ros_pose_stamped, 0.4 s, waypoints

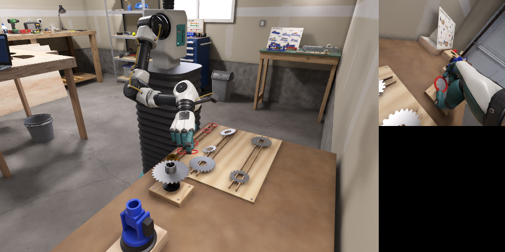R 482 -588 905, 24 -25 -94, 37 -87 33, 24, tips 16 20 107, 17 73 108, 6 44 66, -10 42 59, -21 41 53. Base. Camera 786 -1106 1300, -46 77 -44, 86 51 0
pose: {position: {x: 0.4825, y: -0.5878, z: 0.9054}, orientation: {x: 0.963, y: 0.205, z: 0.095, w: 0.150}}
gripper: {position: 0.0237}
thumb: {thumb_x: 0.0160, thumb_y: 0.0199, thumb_z: 0.1067}
index: {index_x: 0.0169, index_y: 0.0734, index_z: 0.1079}
middle: {middle_x: 0.0063, middle_y: 0.0439, middle_z: 0.0662}
ring: {ring_x: -0.0100, ring_y: 0.0419, ring_z: 0.0591}
little: {little_x: -0.0213, little_y: 0.0411, little_z: 0.0532}
base: {forward: 0.0000, left: 0.0000, turn_left: 0.000}

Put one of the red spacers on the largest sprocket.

pose: {position: {x: 0.4604, y: -0.6314, z: 0.9066}, orientation: {x: 0.977, y: 0.196, z: -0.018, w: 0.078}}
gripper: {position: 0.0087}
thumb: {thumb_x: 0.0160, thumb_y: 0.0249, thumb_z: 0.1046}
index: {index_x: 0.0178, index_y: 0.0673, index_z: 0.1059}
middle: {middle_x: 0.0063, middle_y: 0.0449, middle_z: 0.0642}
ring: {ring_x: -0.0100, ring_y: 0.0429, ring_z: 0.0570}
little: {little_x: -0.0212, little_y: 0.0411, little_z: 0.0522}
